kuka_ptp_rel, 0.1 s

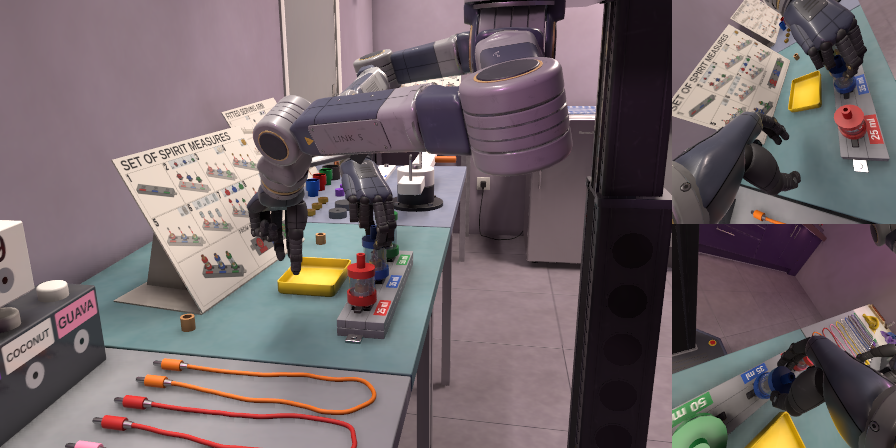R joints 15 78 -103 97 103 -52 -50, 298 80 109, 1 0 -100, -54 84 -1, 37, tips 14 21 124, 24 72 125, 6 74 125, -10 40 58, -21 41 52. L joints 86 79 -101 107 102 -55 -47, 393 269 133, 0 0 -100, -50 87 0, 52, tips 15 -13 124, 23 -80 125, 6 -80 125, -10 -41 66, -22 -39 59. Torso joints 658. Base. Camera 98 1115 447, 24 -93 -28, -97 -24 -4

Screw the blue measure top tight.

R: PTP_REL {A1 0.80, A2 2.11, A3 -2.59, A4 3.23, A5 -6.12, A6 5.14, A7 12.23}
R: GRIP(22.0)
R: SET_thumb({thumb_x 1.2, thumb_y -0.1, thumb_z 0.9})
R: SET_ring({ring_x -0.9, ring_y 1.6, ring_z -1.2})
L: PTP_REL {A1 0.00, A2 0.06, A3 0.09, A4 0.02, A5 0.08, A6 -0.06, A7 0.02}
L: GRIP(51.9)
